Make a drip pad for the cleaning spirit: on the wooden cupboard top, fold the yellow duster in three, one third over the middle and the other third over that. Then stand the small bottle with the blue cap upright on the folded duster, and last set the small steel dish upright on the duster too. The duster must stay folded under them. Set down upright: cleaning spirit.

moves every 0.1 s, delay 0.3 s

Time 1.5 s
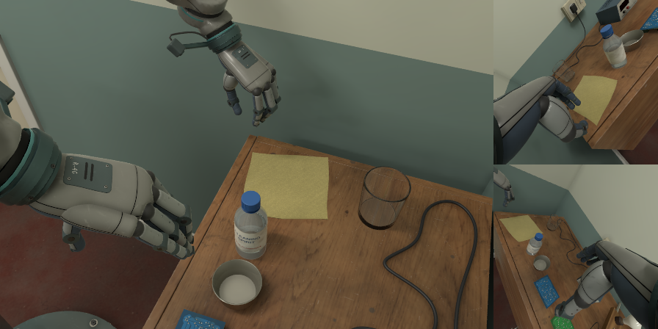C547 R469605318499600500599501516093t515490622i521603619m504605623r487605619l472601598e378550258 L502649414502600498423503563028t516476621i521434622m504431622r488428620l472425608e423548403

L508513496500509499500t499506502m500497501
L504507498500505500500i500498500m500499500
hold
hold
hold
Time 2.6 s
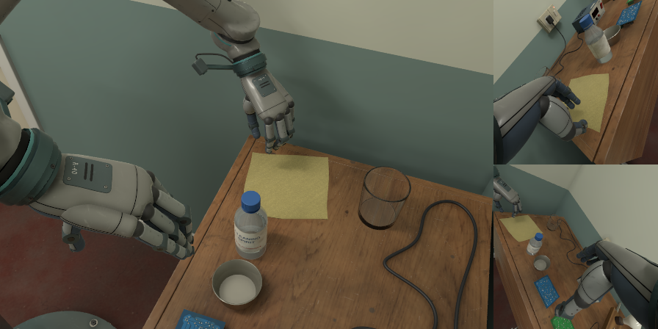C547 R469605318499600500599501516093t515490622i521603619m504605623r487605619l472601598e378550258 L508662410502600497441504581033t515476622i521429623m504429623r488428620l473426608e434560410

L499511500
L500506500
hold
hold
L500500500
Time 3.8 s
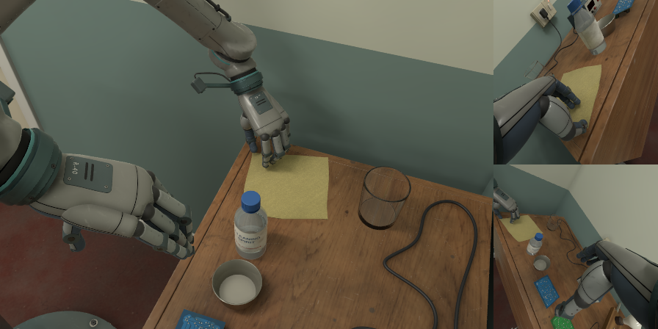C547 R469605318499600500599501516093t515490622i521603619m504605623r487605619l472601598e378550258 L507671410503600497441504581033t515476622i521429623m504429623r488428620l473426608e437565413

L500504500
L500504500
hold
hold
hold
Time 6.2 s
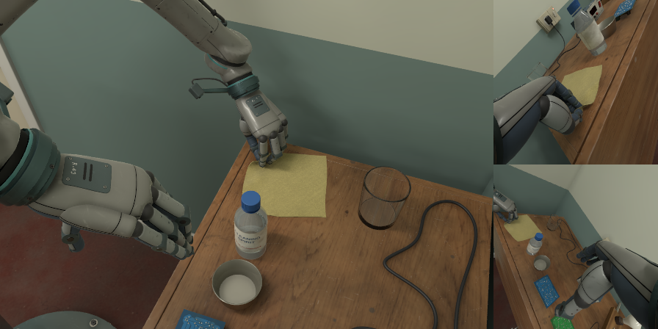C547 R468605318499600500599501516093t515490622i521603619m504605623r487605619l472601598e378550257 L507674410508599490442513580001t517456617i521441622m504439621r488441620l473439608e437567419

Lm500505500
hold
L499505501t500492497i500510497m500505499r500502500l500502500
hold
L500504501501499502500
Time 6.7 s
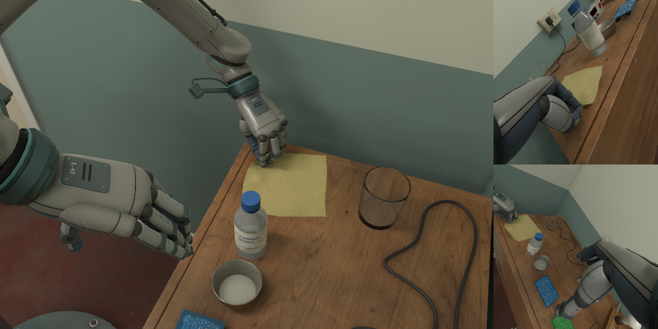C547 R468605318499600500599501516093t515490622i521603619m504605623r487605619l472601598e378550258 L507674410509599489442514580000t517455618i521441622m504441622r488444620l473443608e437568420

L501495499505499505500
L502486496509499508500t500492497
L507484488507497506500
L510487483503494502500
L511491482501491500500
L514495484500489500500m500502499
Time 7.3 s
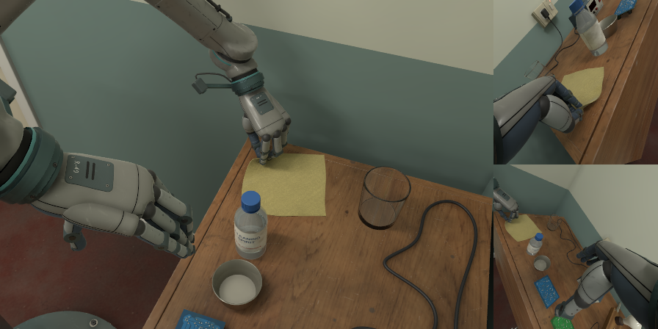C547 R469605318499600500599501517093t515490622i521603619m504605623r487605619l472601598e378550258 L508670409501600497440503580000t517455618i522441622m504444622r488446620l473444607e437565413

L517501489500487500500
L520506494500484500500e506506486
L520507498500482500500e507508485
L518507501500482499500
L511505509501483499500
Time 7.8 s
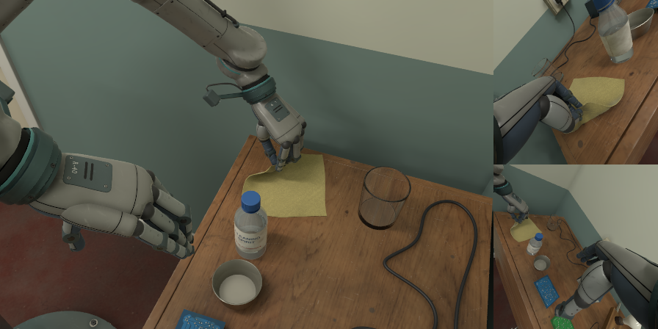C547 R469605318499600500599501516093t515490622i521603619m504605623r487605619l472601598e378550258 L514667401501600499427501568000t517455619i522441622m504444621r488446620l473444607e437563404

L502503517501485500500
L497501519500488500500
L497500517500490499500
L498501510
L499501503500498500500t501492496
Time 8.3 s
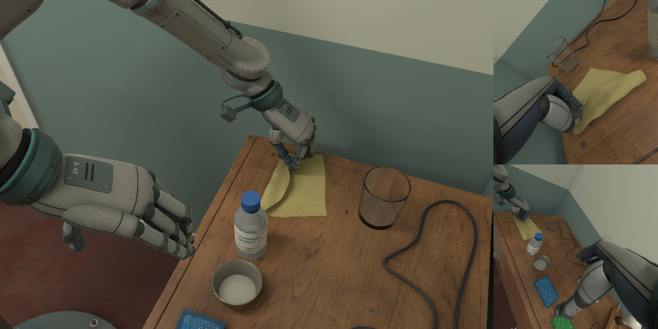C547 R469605318499600500599501516093t515490622i521603619m504605623r487605619l472601598e378550258 L521670405501600499408501540000t516455619i522441622m504445621r488446620l473444607e440565400

L501500500
hold
L500500500
hold
L499499500t500499499i499504499m500497500r500496500l499496501
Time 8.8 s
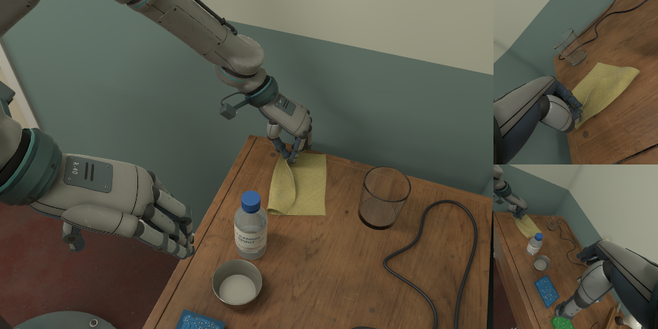C547 R469605318499600500599501516093t515490622i521603619m504605623r487605619l472601598e378550258 L521671409501600499406502533000t516455618i522441622m504445621r488446620l473444607e439564402

L498499500t499512502i499494500m500489501r500491500l499492501
L498498501t499521503i500487501m500487501r500479501l499484501
L498498501t499522503i500486501m500486501r500484500l500489500
L498499501t500514502r500491499l501492500
L498498501t500506501r500498499l500494499
L498493500
L499486500
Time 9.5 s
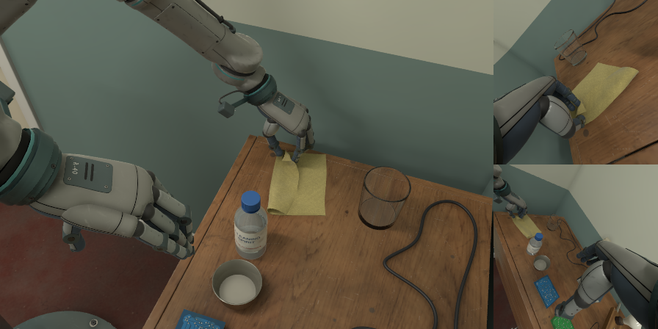C547 R469605318499600500599501516093t515490622i521603619m504605623r487605619l472601598e378550258 L520670409502600499406502533025t515472621i521431623m504432622r488429621l472431608e438563402

L500482500l500499500e494492491
L500483500e495493490
L500489500
hold
hold
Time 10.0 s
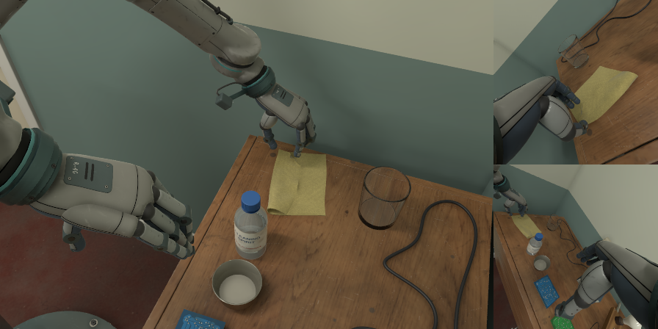C547 R469605318499600500599501516093t515490622i521603619m504605623r487605619l472601598e378550258 L519665410502600499406502533035t515478622i521427623m504427623r488427620l472425608e436560400

hold
L504500488500507500500t500499500i500501500r500501500l500501500
L509498477500515500500t500494499i500503500m500501500
L511497472500518499500t500499500i500501500m500499500
L511498471499518499500m500501500
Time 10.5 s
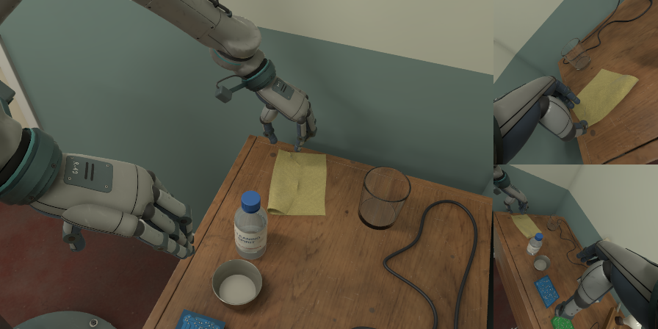C547 R469605318499600500599501516093t515490622i521603619m504605623r487605619l472601598e378550258 L519662410501600499406502533035t515478622i521427623m504427623r488427620l472425608e435559399

L511497471499518499500
L511497471499518499500
L512497470499519499500e510515494
L511498472500518500500
L509498477500514500500
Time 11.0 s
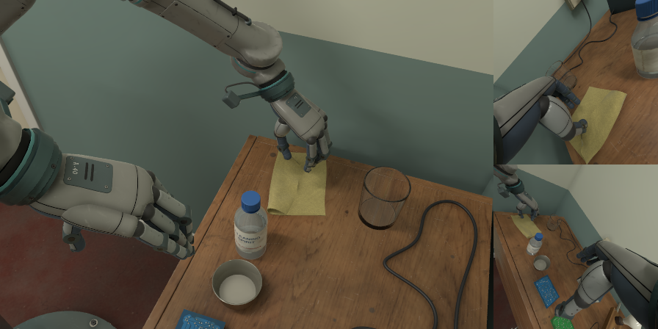C547 R469605318499600500599501516093t515490622i521603619m504605623r487605619l472601598e378550258 L524661395502600498421503561033t515476622i521428623m504428623r488428620l472426608e439564398

L506499485499510499500
L503499492
hold
L500500500500500500500
L500500500
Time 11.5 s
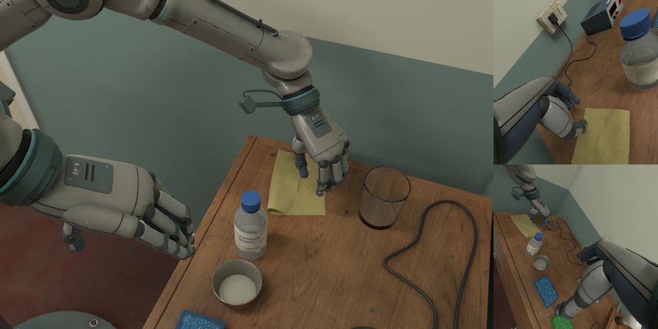C547 R469605318499600500599501516093t515490622i521603619m504605623r487605619l472601598e378550258 L530659382502600497441503581033t515476622i521428623m504428623r488428620l472426608e443571396

L500502500
L500510500
L500519500
L500522500
L501521500
L500517500
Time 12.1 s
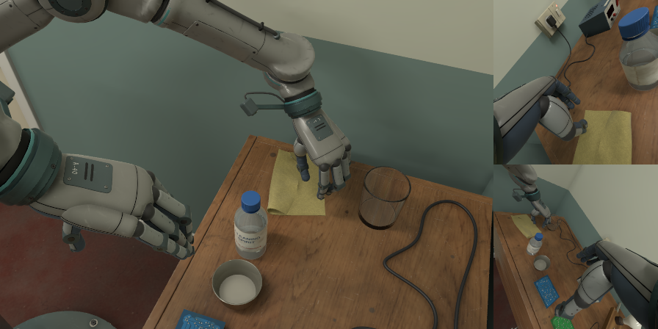C547 R469605318499600500599501516093t515490622i521603619m504605623r487605619l472601598e378550257 L530661381502600497442504582033t515476622i521428623m504428623r488428620l472426608e444572396

L500512500
L500506500
hold
hold
hold
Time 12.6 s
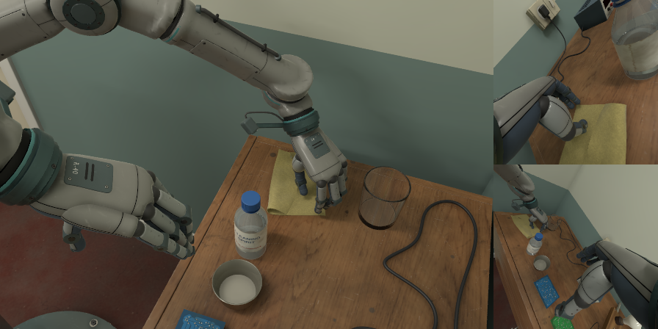C547 R469605318499600500599501516093t515490622i521603619m504605623r487605619l472601598e378550257 L530671381502600497442504582033t515476622i521428623m504428623r488428620l472426608e446578397

L500501500
L500502500
L500504500
L500504500
L500504500
L500503500
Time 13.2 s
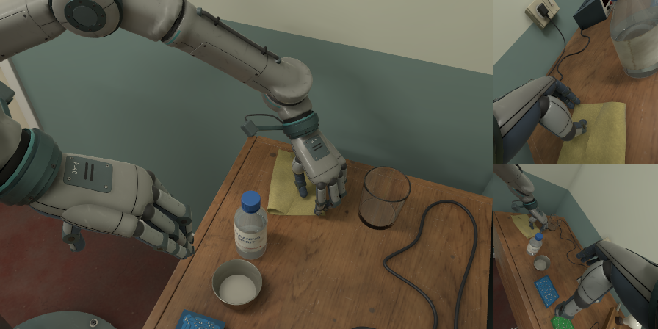C547 R469605318499600500599501516093t515490622i521603619m504605623r487605619l472601598e378550257 L530672381502600497442504582033t515476622i521428623m504428623r488428620l472426608e447578397

L500504500
hold
L500505500
hold
Lt500498500i500502500r500505500l500505500
L500505501499500500500t501492499i500505500m500501500
L499505501498500499500t501487497i500507499m500503499l500505500
L499505501t502482495i500509498m500505499r500502500
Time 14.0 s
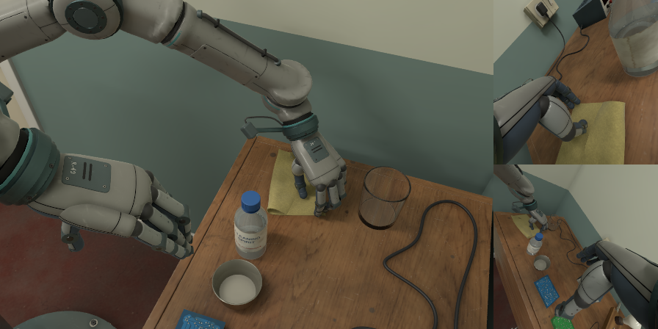C547 R468605318499600500599501516093t515490622i521603619m504605623r487605619l472601598e378550257 L530673381503600497442504582033t515477622i521428623m504428623r488428620l472426608e447579397

L500504501498500499500t501488497r500503500l500503500
L500503501498500499500t501490497i500506498m500504499
L498503502498500499500m500503500r500503500l500503500
L498503502498500499500i500504500m500503500
L499504503498500499500m500503500r500502500l500502500
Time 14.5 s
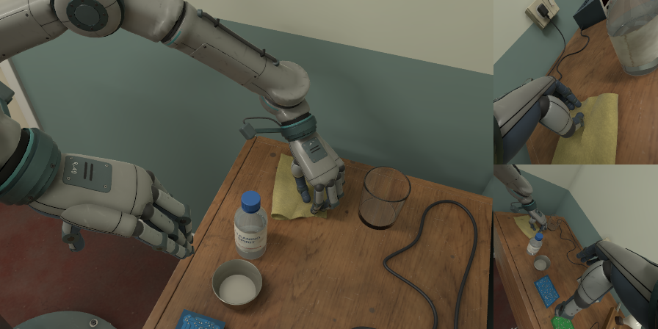C547 R469605318499600500599501516093t515490622i521603619m504605623r487605619l472601598e378550257 L530674381504600495442507581011t516461618i521437622m504433621r488434620l472432608e447579399

Lt500498500i500502500r500502500l500502500
L498505502499500500500t500497500i500503500m500503500r500503500l500503500
L498505502498500499500
L498505503t500497499i500504499m500503500r500502500l500503500
Lt501496499i499505499m500503500r500503500l500503500
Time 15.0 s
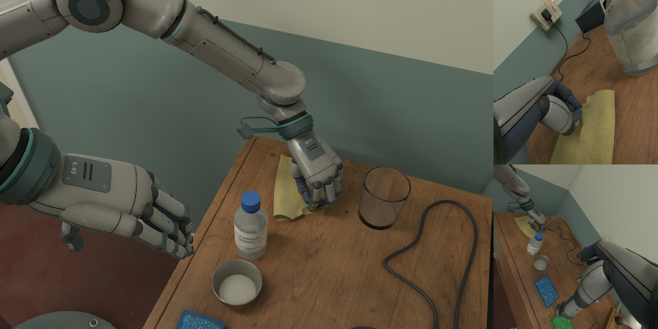C547 R468605318499600500599501516093t515490622i521603619m504605623r487605619l472601598e378550257 L529674382507599491442511581002t516456617i521441621m504437621r488438620l473436608e447579401

L499506501m500503500
Li499506499l500502500
Lt501494498i500507498m500503500r500503500l500503500
Li500507498m501504500r500503500l500503500
Lt501493498r500503500
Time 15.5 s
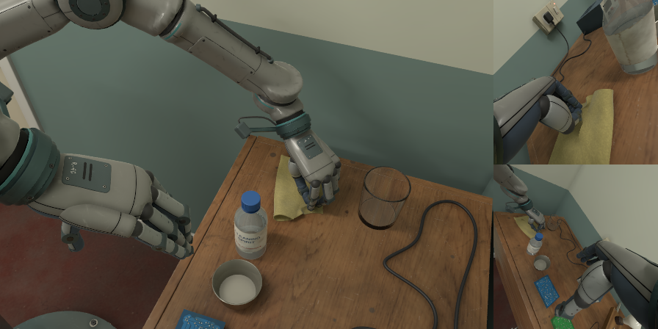C547 R468605318499600500599501516093t515490622i521603619m504605623r487605619l472601598e378550257 L529674382508599489443514581000t516455617i521443622m504440621r488442620l473440608e447579403

Li500508498m500503500r500503500l500502500
Lt501493498m500503500l500502500
Li500508497r500502500l500502500
Lt501492497m500502500r500502500l500502500
L499505502i499509497m500502500l500502500
L502498502504500504500
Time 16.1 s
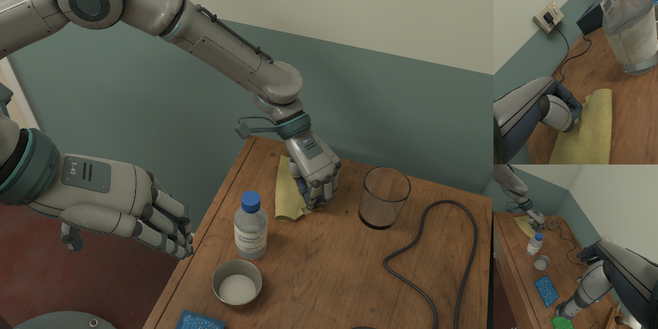C547 R468605318499600500599501516093t515490622i521603619m504605623r487605619l472601598e378550257 L529674382508599489443514581000t516453618i521444621m504445621r488446620l473444607e447579403

L506489503508499507500
L504484507507497506500
L496484513504494503500m500502500
L490488518502492501500t502492497
L489492517501492500500t500504504i500504499m500502502r500504500l500504499
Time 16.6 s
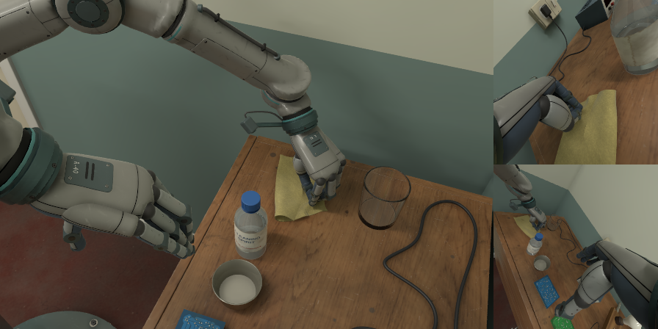C547 R469605318499600500599501516093t515490622i521603619m504605623r487605619l472601598e378550258 L530671383502600496441504581000t515452618i521444621m504446621r488448620l473446607e447578400

L494498509m500502501
Lt500504503i500501500m500501501r500500499l500499500
L501501500t501496498i499505498m500502499
L500500500t501493497m500502499r500497500
Lt501489495i499508497m500503498
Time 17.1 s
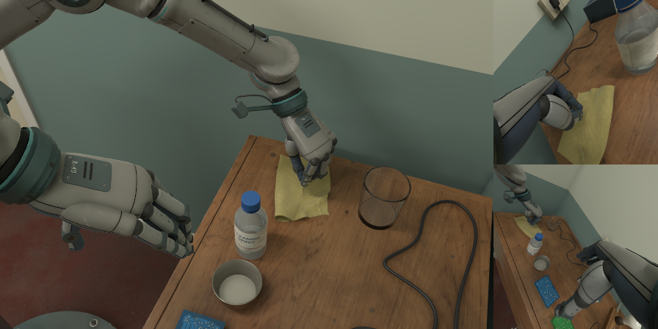C547 R469605318499600500599501516093t515490622i521603619m504605623r487605619l472601598e378550257 L527667390501600499433501574000t515456621i521445621m504448623r488451620l473450606e443571400

L501499498t501492497i500505499m500501499r500498501l500499500
L504499493500501500500t501504500i500497501m500493501r500493500l499492501
L506498489499502499500t500516501i500487502m500485501r499480502l498487501
L506498488499503499500t500521502i500488502m500483501r500486500l499485501
L505498489499503499500t500517501i500487501m500487500r501493499l499488500
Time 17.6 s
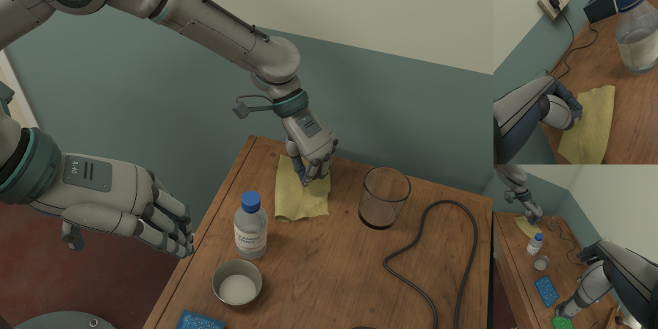C547 R469605318499600500599501516093t515490622i521603619m504605623r487605619l472601598e378550257 L527666390501600499433501574000t515455621i521445621m504448622r488448620l473446607e443571399

L505498489r501495498l501493500
L506498490499502500500r500496499l501496500
L506498490499503500500
L504499492
hold
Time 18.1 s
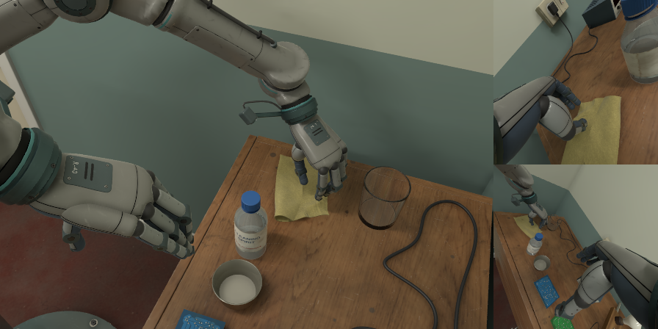C547 R469605318499600500599501516093t515490622i521603619m504605623r487605619l472601598e378550257 L530665384502600498436503577029t515475622i521431623m504430623r488433619l471429608e444573398

L500499499500500499500
hold
hold
L499509501
L498516502
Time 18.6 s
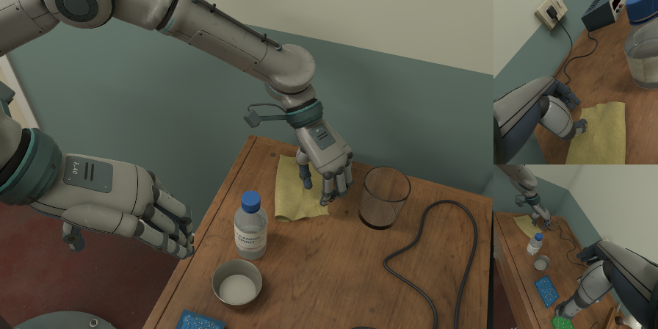C547 R469605318499600500599501516093t515490622i521603619m504605623r487605619l472601598e378550257 L532665381503600497438504579031t515475622i521429623m504429623r488429619l472427608e445574397

L498517502
L499513501
L499508500
hold
L500500500
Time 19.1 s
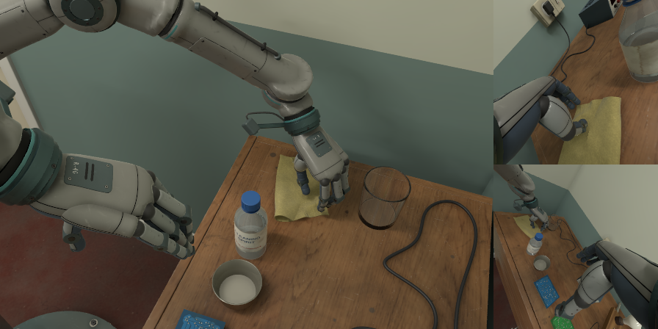C547 R469605318499600500599501516093t515490622i521603619m504605623r487605619l472601598e378550257 L531671381503600497438504579031t515475622i521429623m504429623r488429619l472427608e446577398

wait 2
L500502500
L500503500
L500504500
L500504500
L500504500
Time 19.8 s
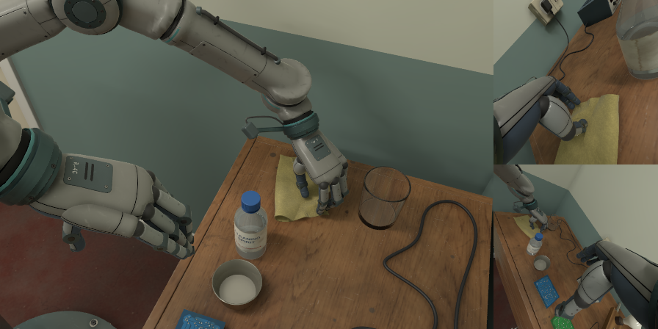C547 R469605318499600500599501516093t515490622i521603619m504605623r487605619l472601598e378550257 L531672381503600497438504579031t515475622i521429623m504429623r488429619l472427608e447578398

hold
hold
L501505499
hold
L500505500t500497500i500503500m500503499r500503500l500503500
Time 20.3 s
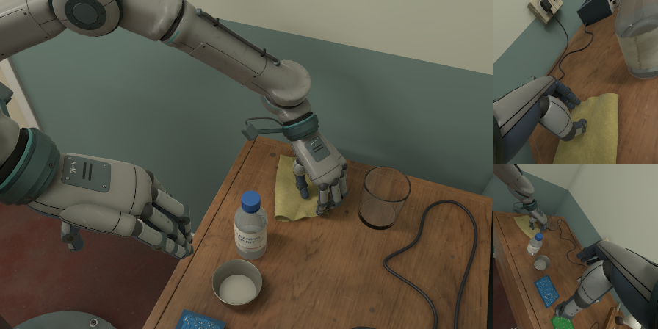C547 R468605318499600500599501516093t515490622i521603619m504605623r487605619l472601598e378550257 L531673381503600497438504579031t515475622i521429623m504429623r488429619l472427608e447579398

Lt500495499i500502500m500502499r500506500l500506500
L499505501499500499500t500495500i500503500m500505500r500504500l500502500
L499505501498500499500i500504500r500503500l500503500
L499505501498500499500i500504500m500504500r500503500l500504500
L499505501498500499500t500498501i500504500m500504500r500503500l500504500
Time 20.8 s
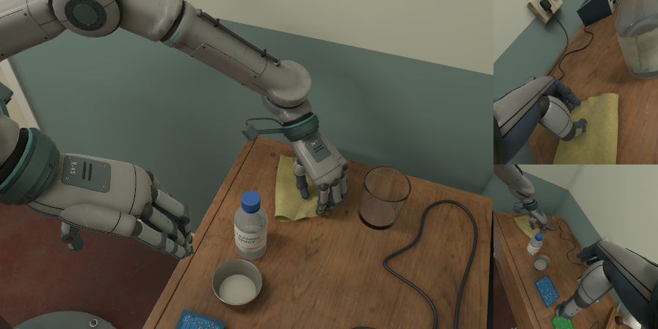C547 R468605318499600500599501516093t515490622i521603619m504605623r487605619l472601598e379550257 L531673381503600497438504579028t515474621i521431623m504431622r488433619l472431608e447579398

L499505501498500499500t500498501i500504500m500505500r500504500l500505500
L499506502498500499500t500497500i500504499r500504500
L499506502498500499500t500495500i500505499m500505500r500504500l500505500
L499506501498500499500t500497501r500504500
L500505500498500499500i500501500m500505500r500504500l500507499
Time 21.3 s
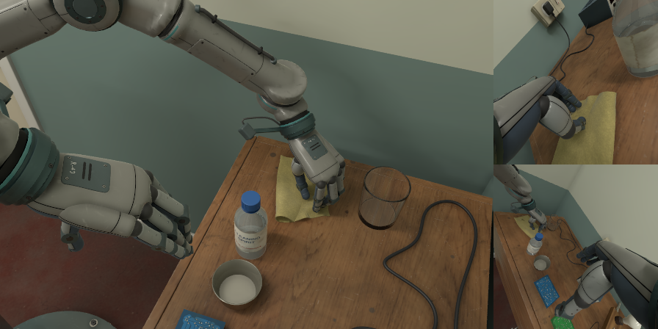C547 R468605318499600500599501516093t515490622i521603619m504605623r487605619l472601598e378550257 L530673382505600494438508578018t515470621i521437623m504438623r488437619l472436608e446578401

L499505501498500499500t500498501m500505500r500504500l500507499
L499505501498500499500t500497501m500505500r500504500
Lt501497501i500501500m500505500r500505500l500502500
Lt501497501i500496501m500505500r500505500l500501500
Lt500496500m500505500r500505500l500502500
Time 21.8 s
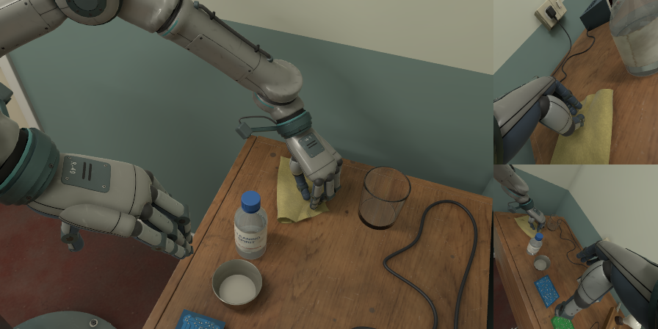C547 R468605318499600500599501516093t515490622i521603619m504605623r487605619l472601598e378550257 L530673383508599492438511578008t514465621i521440622m504444623r488443619l472443607e446577403

Lt500495500m500505500r500505500l500505499
Lt500495500i500499500
Lt500495500
Lt500495500
Lt500495500i500499500
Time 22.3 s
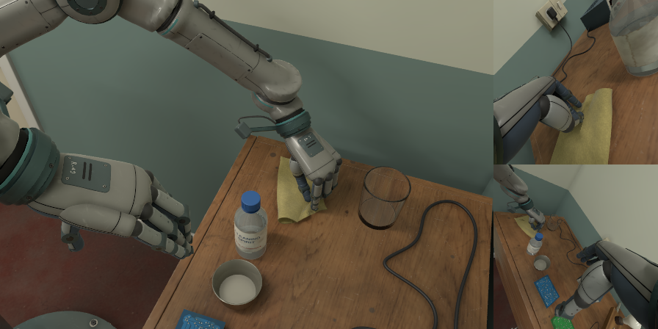C547 R468605318499600500599501516093t515490622i521603619m504605623r487605619l472601598e378550257 L530673383508599491438513578001t515460622i521437623m504451624r487451619l472449607e446577404

Lt500495499
Lt501495497i500502500m501503498r500498500l500498501
Lt501488494i500506499m501505497
L501502500500500501500t502482491i500510498m501507496
L504493501504500504500
L505484504507499506500
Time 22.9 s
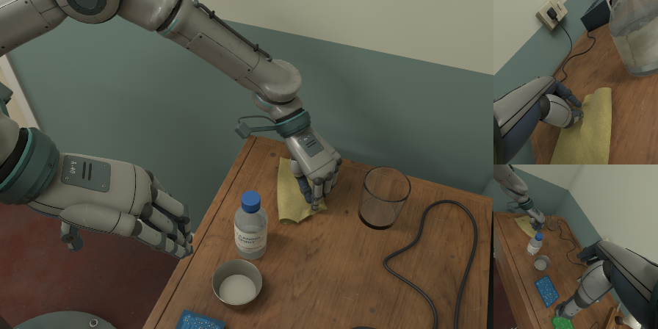C547 R468605318499600500599501516093t515490622i521603619m504605623r487605619l472601598e378550257 L530673383508599490438513578000t515456622i521436623m504451624r488452619l472450606e446577404

L500482509505497505500i499507498r500501500
L493486515502494502500l500501500
L488491518501491501500
L485495516500489501500
L482501510500486500500m500500498r500497500l500498501
